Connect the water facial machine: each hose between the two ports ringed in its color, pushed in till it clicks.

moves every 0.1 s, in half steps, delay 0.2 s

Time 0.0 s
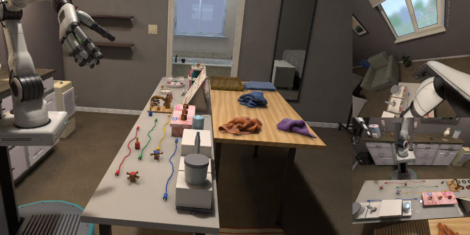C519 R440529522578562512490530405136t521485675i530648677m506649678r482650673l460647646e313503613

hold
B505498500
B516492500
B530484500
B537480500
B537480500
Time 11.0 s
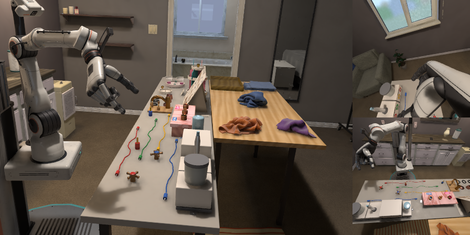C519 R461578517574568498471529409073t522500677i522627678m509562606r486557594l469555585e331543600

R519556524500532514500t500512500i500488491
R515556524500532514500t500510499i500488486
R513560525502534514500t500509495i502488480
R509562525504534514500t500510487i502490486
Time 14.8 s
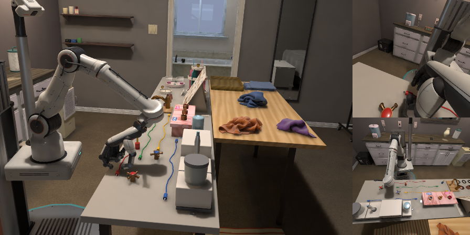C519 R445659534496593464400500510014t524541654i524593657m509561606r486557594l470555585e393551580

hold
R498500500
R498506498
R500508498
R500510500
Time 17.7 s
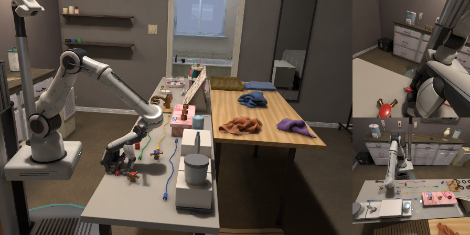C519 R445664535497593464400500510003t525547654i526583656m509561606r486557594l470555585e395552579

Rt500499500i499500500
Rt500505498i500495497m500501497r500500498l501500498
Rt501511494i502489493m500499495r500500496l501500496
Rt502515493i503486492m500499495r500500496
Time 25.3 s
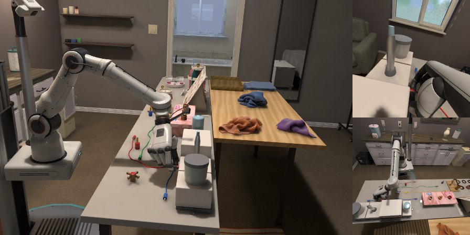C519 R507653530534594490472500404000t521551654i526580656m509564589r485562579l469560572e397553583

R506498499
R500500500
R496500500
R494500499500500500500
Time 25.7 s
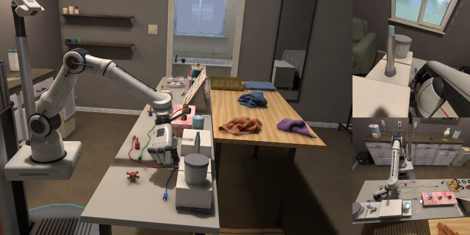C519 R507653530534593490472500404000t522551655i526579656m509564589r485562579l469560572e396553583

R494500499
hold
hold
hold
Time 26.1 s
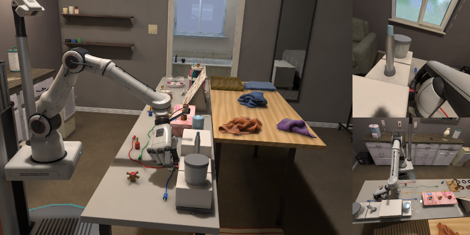C519 R507653530534593490472500404000t523550655i526579656m509564589r485562579l469560572e396552583

Rt501509496i501492496
Rt499500500i500499500
Rt500499500i500501500
Rt501498500i500502500
Rt501498499i500502499
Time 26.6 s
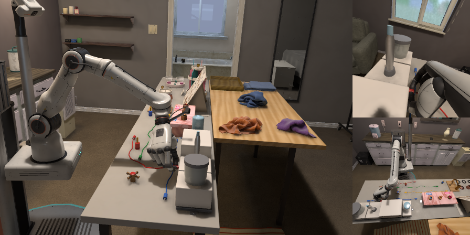C519 R507653530534593490472499404002t522549655i526579657m509564589r485562579l469560572e396552583

R498500500t500498500i499503500
Rt500493501i498510500m500498506r500498505l501498505
Rt501494500i499508500m500499508l500499505
Rt501497499m500499508r500497510l501497508
Rt501501499i500501500m500500509r500499506l500499505
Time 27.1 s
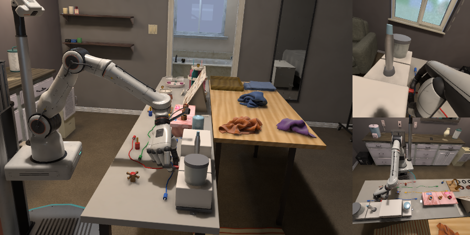C519 R506653530534594490472500404012t523542656i525589656m509562594r485560583l469558575e396553583

Rm500499508r500501505l500500504
Rm500498505r500500503l501500502
Rm500500503r500500503l501500502
hold
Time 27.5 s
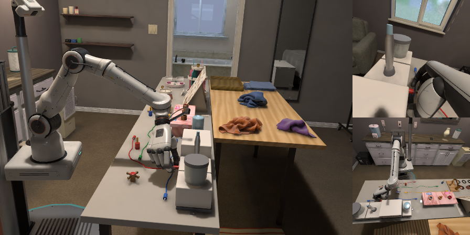C519 R506653530534594490472500404011t524543654i525590656m509562603r485559589l468557581e396552583

Rr500499502l501499502
hold
R490490501
R476476505r500499501l501499501
R461462515500494500500
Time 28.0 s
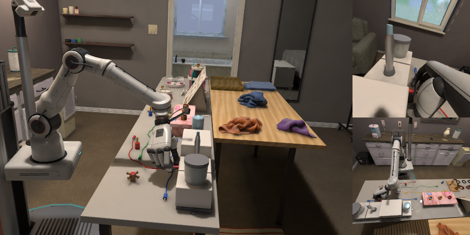C519 R506653530534594490472500404011t524543655i525590656m509562605r486558593l470556584e395552583

R449456530500484500500
R449460544500474500500t500497500i499503500
R456472554500468500500
R461480559500464502500t500498500
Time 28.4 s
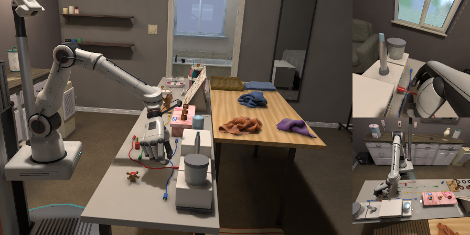C519 R497644536535593493483499401012t524543655i525590656m509562605r486557594l470555584e381545586

R463482559500462502500
R463480559502462500500
R462482557502462500500
R464484557502462502500
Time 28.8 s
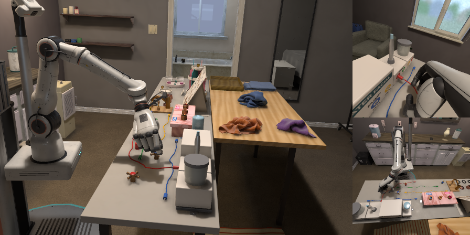C519 R489640549536593503511499401015t524541655i524593656m509562605r486557594l470555584e363541589

R466486556502462502500
R466486556502462500500
R464488557500462500500
R465492559500462500500
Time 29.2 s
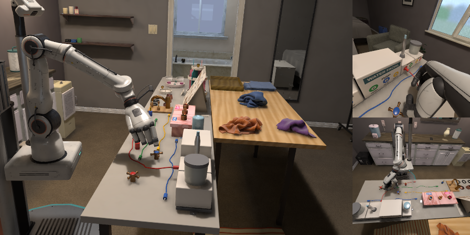C519 R481638562533594513538499408015t524541655i524593656m509562605r486557594l470555584e347540590

R467496558502462500500
R468500556502462502500
R468502556502462502500
R467506558502462500500
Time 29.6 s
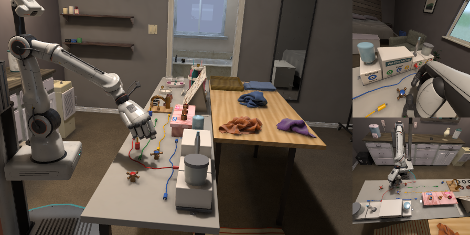C519 R472637577527594522566499425015t524541655i524593656m509562605r486557594l470555584e335541591

R467508558502462500500
R467512558502462502500
R469516560502460502500
R469518560504460502500
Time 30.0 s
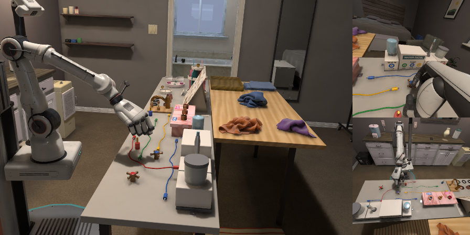C519 R465639591520594528584499446015t524541655i524593656m509562605r486557594l470555584e326543591

R469520560504462502500
R469522560502462500500
R469524562502462500500
R469526562504462502500
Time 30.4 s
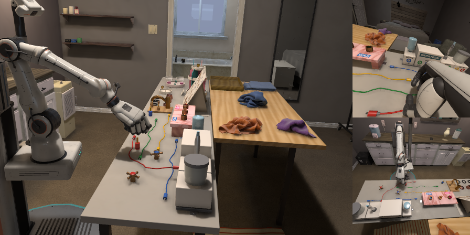C519 R458643602512594532595499469015t524541655i524593656m509562605r486557594l470555584e323544591

R469526562504460502500
R469524560504462502500
R471522560504464502500
R476518549502470502500
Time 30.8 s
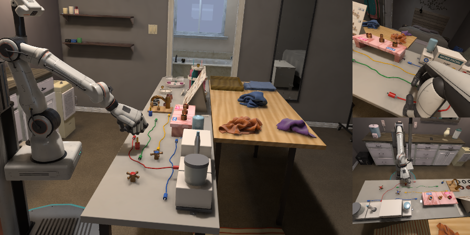C519 R450650617500594534600500500015t524541655i524593656m509562605r486557594l470555584e325544590

R482514536502476502500
R488506522504486502500
hold
R500500502
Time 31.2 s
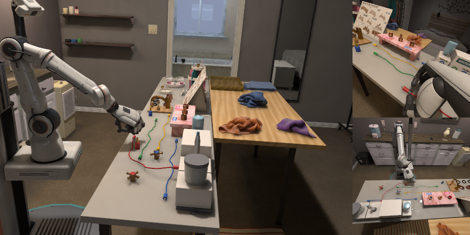C519 R446652623495594534599500515015t524541655i524593656m509562605r486557594l470555584e328543589

hold
hold
hold
hold
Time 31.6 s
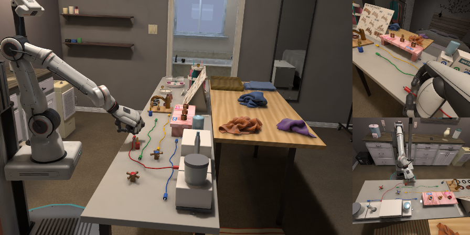C519 R446653624495593535599500515015t524541655i524593656m509562605r486557594l470555584e328543589

hold
R502500498
hold
R500500500
hold
R500500500
R506506501498504504500
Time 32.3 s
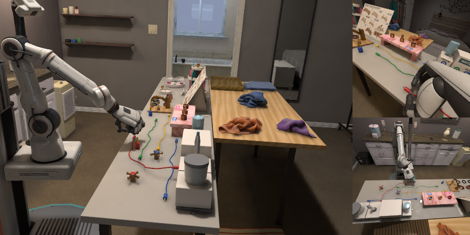C519 R446653624494593535599500515015t524541655i524593656m509562605r486557594l470555584e329543589

R513514507499510508500
R522522512499516512500
R526528513500518514500
R517534510499514510500
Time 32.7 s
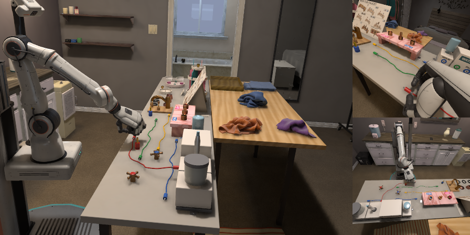C519 R449656625491593535599506508015t524541655i524593656m509562605r486557594l470555584e334541588

R509534505499508506500
R502528500
R500518498
R498508498
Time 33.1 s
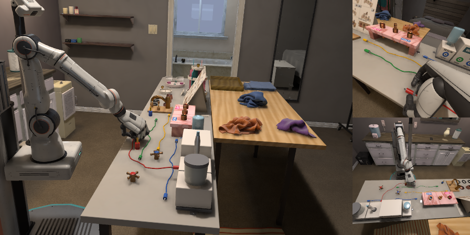C519 R452663627488593535599513501015t524541655i524593656m509562605r486557594l470555584e343540589

hold
hold
R498502498
Rt500504500i500498501
Rt500506500i500496501
